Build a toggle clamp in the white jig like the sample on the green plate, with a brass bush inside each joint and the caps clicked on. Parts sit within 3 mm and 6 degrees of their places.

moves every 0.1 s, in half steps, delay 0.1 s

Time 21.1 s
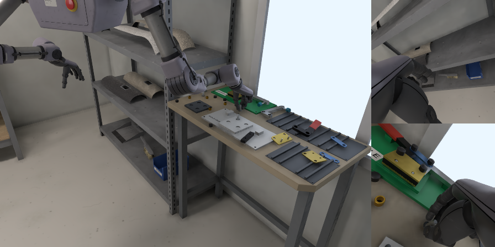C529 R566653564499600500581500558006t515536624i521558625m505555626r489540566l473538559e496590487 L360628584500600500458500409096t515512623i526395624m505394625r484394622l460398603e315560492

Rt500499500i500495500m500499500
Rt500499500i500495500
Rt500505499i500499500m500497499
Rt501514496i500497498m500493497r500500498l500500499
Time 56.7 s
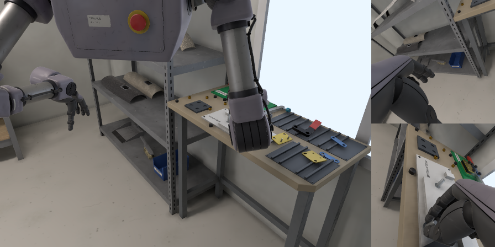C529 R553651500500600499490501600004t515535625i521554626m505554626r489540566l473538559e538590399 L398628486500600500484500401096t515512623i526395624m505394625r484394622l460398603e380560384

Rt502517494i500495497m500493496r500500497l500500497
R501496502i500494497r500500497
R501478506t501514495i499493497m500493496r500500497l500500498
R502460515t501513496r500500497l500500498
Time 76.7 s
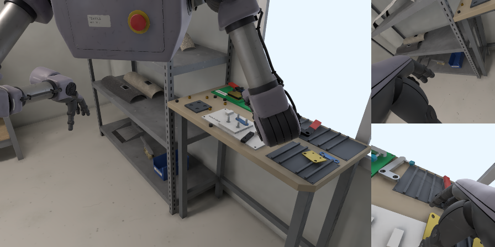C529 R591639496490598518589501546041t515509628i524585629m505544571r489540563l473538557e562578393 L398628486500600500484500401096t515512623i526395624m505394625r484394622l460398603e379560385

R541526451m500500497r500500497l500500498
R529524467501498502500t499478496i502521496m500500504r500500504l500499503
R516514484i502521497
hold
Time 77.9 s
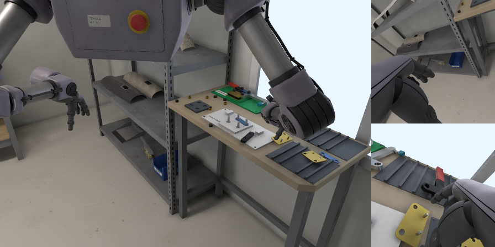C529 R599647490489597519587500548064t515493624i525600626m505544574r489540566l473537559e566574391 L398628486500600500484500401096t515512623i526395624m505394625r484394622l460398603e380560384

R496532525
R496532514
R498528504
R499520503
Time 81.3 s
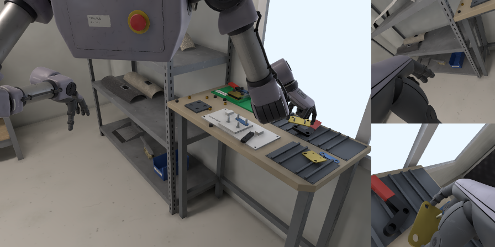C529 R616636498501600502580500440053t515501624i525591626m505545563r488542556l472540551e561587439 L398628486500600500484500401096t515512623i526395624m505394625r484394622l460398603e380560384

R511498503498510501500
hold
hold
B501501500
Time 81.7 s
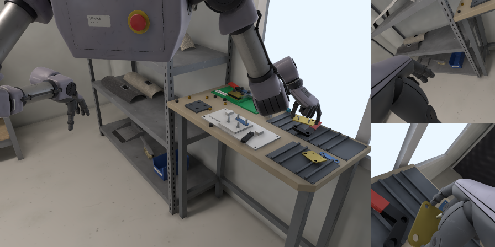C529 R618635499501600500575500434053t515501624i525591626m505545563r488543556l472540551e562587442 L398628486500600500484500401096t515512623i526395624m505394625r484394622l460398603e380560384

B502505498
B505513495
B508522491
B512531488
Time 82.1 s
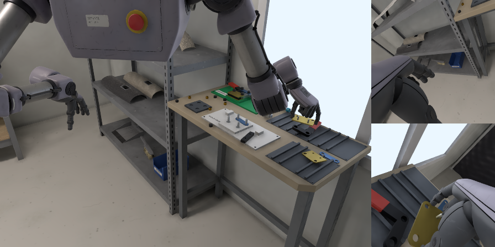C529 R617635499501600500575499434053t515501624i525591626m505545563r488543556l472540551e559587442 L396628487500600500484500401096t515512623i526395624m505394625r484394622l460398603e378560386

B516540485
B519547482
B521553480
B523557478
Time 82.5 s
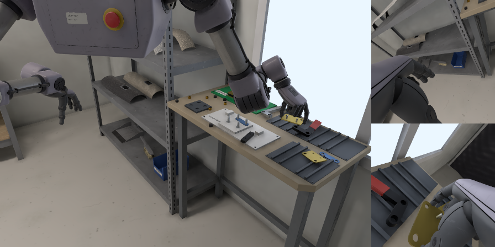C529 R603635502501600500571500430053t515501624i525591626m505545563r488543556l472540551e540587449 L382628501500600500479500402096t515512623i526395624m505394625r484394622l460398603e355560404

B524561477
B526565475
B527567474
B527565474
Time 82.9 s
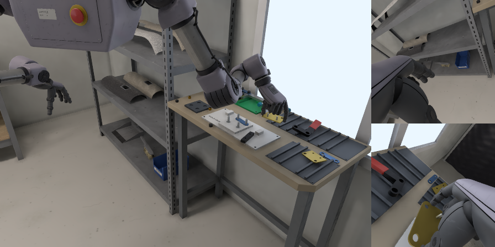C529 R586635506501600500567500426053t515501624i525591626m505545563r488543556l472540551e523587456 L366628519500600500473500404096t515512623i526395624m505394625r484394622l460398603e336560420

B526564475
B525562476
B523558477
B520552480
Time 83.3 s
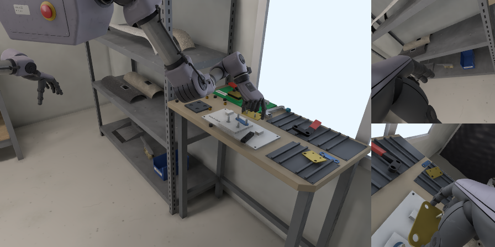C529 R566635513501600500561500421053t515501624i525591626m505545563r488543556l472540551e500587467 L347628542500600500466500406096t515512623i526395624m505394625r484394622l460398603e311560446

B518546482
B516539485
B512530488
B508521492
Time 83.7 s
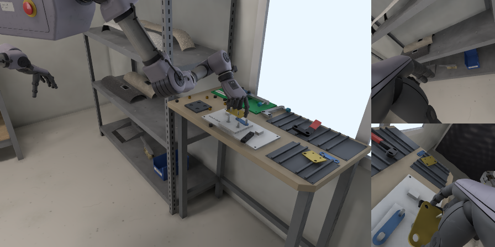C529 R550636519501600500557500418053t515501624i525591626m505545563r488543556l472540551e481587478 L334628561500600500460500408096t515512623i526395624m505394625r484394622l460398603e291560468

B504512495
hold
hold
hold
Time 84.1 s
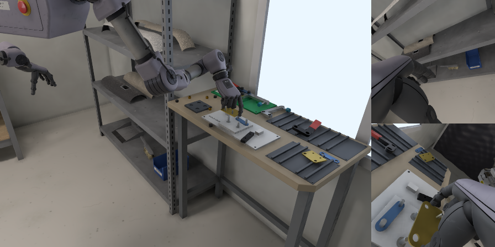C529 R547636520501600500556500417053t515501624i525591626m505545563r488543556l472540551e478587479 L331628564500600500459500409096t515512623i526395624m505394625r484394622l460398603e288560471

hold
hold
hold
R501514499497504503500
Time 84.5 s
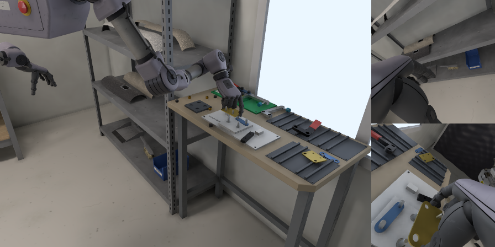C529 R548635520501600500556500417053t515501624i525591626m505545563r488543556l472540551e479587479 L332628564500600500459500409096t515512623i526395624m505394625r484394622l460398603e288560471

R501528499493506504500
R500530500493506504500t504522500
R500522500
hold
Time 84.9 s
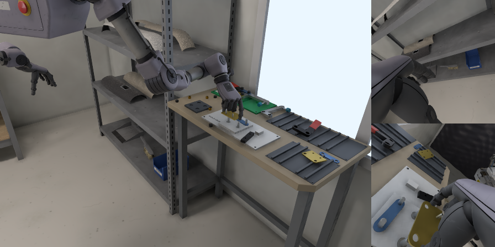C529 R548640519498600496553498415053t515501624i525591626m505545563r488543556l472540551e478587483 L332628564500600500459500409096t515512623i526395624m505394625r484394622l460398603e288560471

R501502499
hold
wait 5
R501502499t502523499i498478499
R501506499499500501500
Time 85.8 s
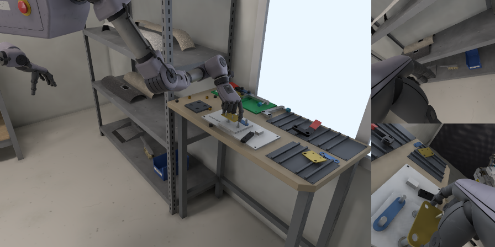C529 R548641519498600496553498415053t516500624i525591626m505545563r488543556l472540551e478587484 L332628564500600500459500409096t515512623i526395624m505394625r484394622l460398603e288560471

R500510500
R499510501500498500500
R500510500
R499510499
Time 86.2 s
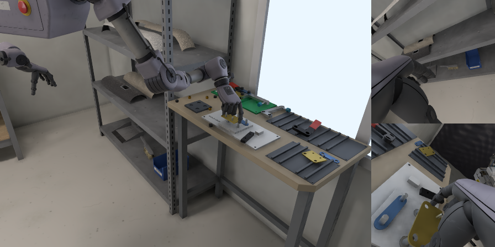C529 R548644519498600496553498415053t516501624i525591626m505545563r488543556l472540551e478587485 L332628564500600500459500409096t515512623i526395624m505394625r484394622l460398603e288560471

R500508500
R500508500
R500508500
R500508500t501522500
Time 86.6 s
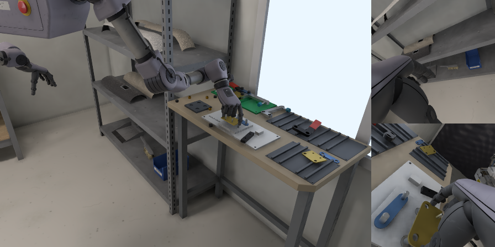C529 R548646519498600496553498415053t516501624i525591626m505545563r488543556l472540551e477587485 L332628564500600500459500409096t515512623i526395624m505394625r484394622l460398603e288560471

R500510500
R500510500
R500510500
R500510500
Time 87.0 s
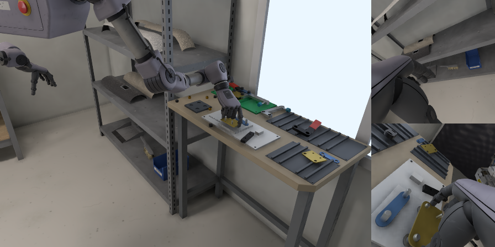C529 R548648519498600496553498415053t514500624i525591626m505545563r488543556l472540551e477587486 L332628564500600500459500409096t515512623i526395624m505394625r484394622l460398603e288560471

R500512500
R500512500
R500510500
R500506500
